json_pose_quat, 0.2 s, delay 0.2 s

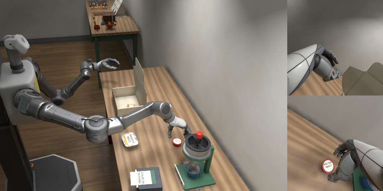R 815 -507 873, 0 1 -100, 96 -29 -1, 70, tips 12 8 134, 25 94 136, 7 94 135, -11 95 131. L 684 210 1001, 70 -70 -16, -71 -66 -23, 25, tips 15 -30 134, 25 -71 135, 7 -72 136, -11 -72 131. Base. Camera 220 -1410 1832, 33 77 -55, 92 -38 1
{"right": {"position": [0.815, -0.507, 0.873], "rotation": [0.006, -0.803, -0.596, -0.002], "gripper": 0.070, "thumb": [0.012, 0.008, 0.134], "index": [0.025, 0.094, 0.136], "middle": [0.007, 0.094, 0.135], "ring": [-0.011, 0.095, 0.131]}, "left": {"position": [0.684, 0.210, 1.001], "rotation": [0.175, 0.664, -0.371, 0.625], "gripper": 0.025, "thumb": [0.015, -0.030, 0.134], "index": [0.025, -0.071, 0.135], "middle": [0.007, -0.072, 0.136], "ring": [-0.011, -0.072, 0.131]}, "base": [0.000, 0.000, 0.000]}

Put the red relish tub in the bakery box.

{"right": {"position": [0.817, -0.508, 0.872], "rotation": [0.001, -0.803, -0.596, -0.001], "thumb": [0.011, 0.008, 0.134], "ring": [-0.011, 0.096, 0.131]}, "left": {"rotation": [0.176, 0.664, -0.371, 0.625], "index": [0.025, -0.071, 0.136], "middle": [0.007, -0.071, 0.135]}}
